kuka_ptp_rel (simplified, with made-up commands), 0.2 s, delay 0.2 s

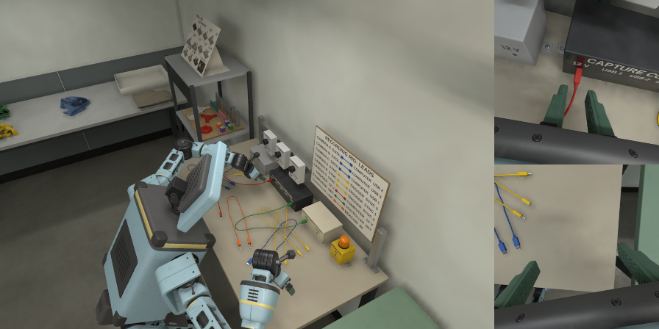R joints 131 89 -64 133 103 -97 31, 385 -375 195, 33 9 -94, 26 -97 0, 110. L joints 135 51 -105 101 63 -58 59, 667 286 81, 64 -1 -77, -1 -100 0, 26. Torso joints 305. Base. Camera 12 -962 1310, 32 71 -63, 89 -44 -4

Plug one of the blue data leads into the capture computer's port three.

R: PTP_REL {A1 -0.85, A2 0.73, A3 -0.52, A4 0.71, A5 -0.74, A6 1.21, A7 -0.22}
L: PTP_REL {A1 0.30, A2 0.34, A3 0.26, A4 0.94, A5 0.55, A6 0.15, A7 -1.12}
L: GRIP(30.7)
